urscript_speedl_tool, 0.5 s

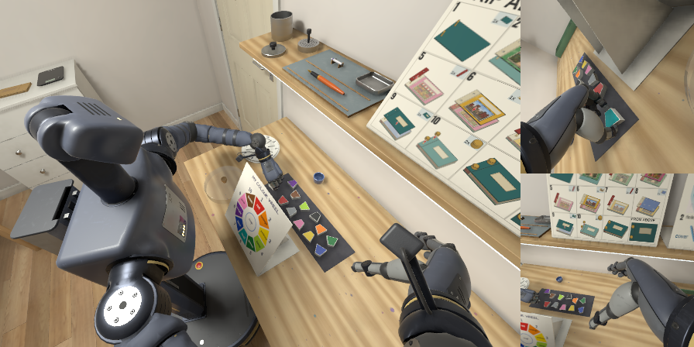R 172 389 133, -19 82 54, 94 0 34, 96, tips 15 -12 123, 21 106 124, 4 106 125, -13 107 122, -28 104 102. L -23 890 640, 19 98 6, -32 0 95, 19, tips 15 -23 124, 15 -70 126, 6 -44 74, -10 -40 66, -22 -39 60. Camera 915, -8 78 62, 100 10 0

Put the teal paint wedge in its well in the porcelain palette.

speedl(in_tool([0.000, 0.000, 0.000, 0.00, 0.00, 0.00]), a=5) # right
rq_move(0) # right
set_thumb([0.000, 0.000, 0.000]) # right
set_index([0.000, 0.000, 0.000]) # right
set_middle([0.000, 0.000, 0.000]) # right
set_ring([0.000, 0.000, 0.000]) # right
set_little([0.000, 0.000, 0.000]) # right
speedl(in_tool([-0.010, 0.021, -0.060, -0.03, 0.00, -0.13]), a=5) # left
rq_move(248) # left
set_thumb([0.001, -0.024, -0.005]) # left
set_index([0.003, 0.020, -0.007]) # left
set_middle([0.000, 0.000, -0.011]) # left
set_ring([0.000, 0.000, -0.012]) # left
set_little([0.003, 0.000, -0.009]) # left
